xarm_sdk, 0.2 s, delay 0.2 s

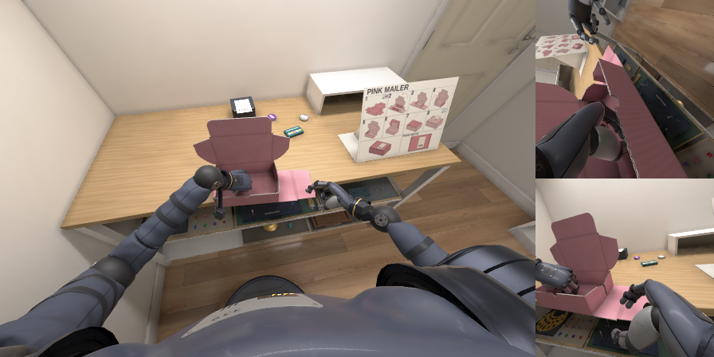R 396 -219 859, 22 73 -64, 97 -11 20, 44, tips 15 17 124, 24 77 125, 7 77 126, -10 40 66, -22 39 59. L 506 35 821, 42 21 -88, -11 98 18, 3, tips 15 -37 125, 23 -52 124, 6 -57 126, -10 -40 66, -21 -39 60. Base. Head -10 55. Camera 118 -13 1413, 57 -10 -81, -18 -98 0
right.set_servo_cartesian([396.5, -219.2, 858.9, 163.0, -47.7, 96.1])
right.set_gripper_position(394)
right.move_thumb(15.0, 17.0, 124.1)
right.move_index(23.5, 76.5, 125.3)
right.move_middle(6.6, 76.5, 125.6)
right.move_ring(-9.6, 40.0, 66.3)
right.move_little(-21.5, 39.0, 59.5)
left.set_servo_cartesian([506.2, 34.5, 820.6, 168.6, 25.9, -178.8])
left.set_gripper_position(26)
left.move_thumb(14.7, -36.5, 124.8)
left.move_index(22.8, -52.1, 124.2)
left.move_middle(5.9, -56.7, 125.6)
left.move_ring(-10.0, -40.2, 66.3)
left.move_little(-21.4, -39.3, 59.8)
base.move(0.0, 0.0, 0.0)
head.move(-10.1, 54.5)

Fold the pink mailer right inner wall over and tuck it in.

right.set_servo_cartesian([376.6, -239.4, 792.5, 158.5, -53.7, 93.4])
right.set_gripper_position(391)
right.move_thumb(15.1, 17.1, 124.1)
right.move_index(23.5, 76.6, 125.3)
right.move_middle(6.6, 76.6, 125.6)
right.move_ring(-9.6, 40.0, 66.4)
right.move_little(-21.4, 39.0, 59.5)
left.set_servo_cartesian([506.0, 37.1, 808.7, 168.0, 25.1, -179.0])
left.set_gripper_position(125)
left.move_thumb(15.4, -37.1, 124.3)
left.move_index(29.3, -80.9, 128.7)
left.move_middle(5.9, -57.2, 125.2)
left.move_ring(-10.1, -40.4, 66.0)
left.move_little(-21.1, -38.6, 59.9)
base.move(-0.1, 0.0, 0.0)
